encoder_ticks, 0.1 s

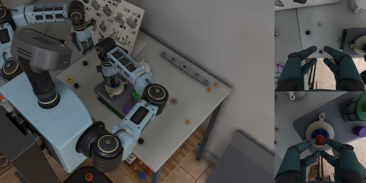R joints 80 -3 -84 84 -101 96 20, 391 109 146, 0 0 -100, -41 -91 0, 18, tips 17 -17 129, 19 17 130, -19 5 127, -19 -5 127. L joints 111 74 -107 117 -83 91 -48, 417 310 202, 0 0 -100, 0 -100 0, 16, tips 19 16 131, 19 -16 131, -19 -16 131, -19 16 131. Torso joints 749. Base. Camera -145 -567 1230, 43 41 -81, 68 -73 0
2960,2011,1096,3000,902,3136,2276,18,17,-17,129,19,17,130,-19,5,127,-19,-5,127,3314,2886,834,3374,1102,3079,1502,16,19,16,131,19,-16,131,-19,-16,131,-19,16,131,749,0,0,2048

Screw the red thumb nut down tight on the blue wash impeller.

2960,2011,1097,3000,902,3136,2283,4,18,-12,127,18,8,126,-19,-1,123,-19,1,123,3314,2886,834,3374,1102,3079,1502,16,19,16,131,19,-16,131,-19,-17,131,-19,17,131,749,0,0,2048
